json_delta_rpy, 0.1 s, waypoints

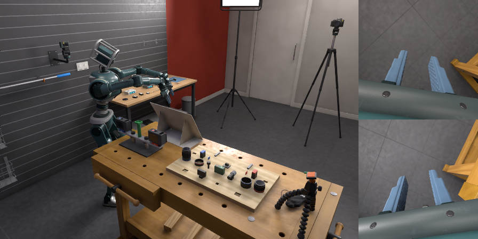R 590 72 150, 40 -2 -92, -3 -100 1, 37. L 603 393 115, 40 -1 -92, -3 -100 0, 37. Base. Camera 761 -2206 969, -3 91 -40, 100 3 -1

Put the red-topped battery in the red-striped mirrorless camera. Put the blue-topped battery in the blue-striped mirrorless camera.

{"right": {"position": {"x": -0.1, "y": -0.5, "z": 0.2}}, "left": {"position": {"x": -0.5, "y": 0.3, "z": 0.2}, "rotation": {"roll": -0.1, "pitch": 0.0, "yaw": -0.5}}, "base": {"forward": 49.7, "left": 46.5, "turn_left": -4.4}}
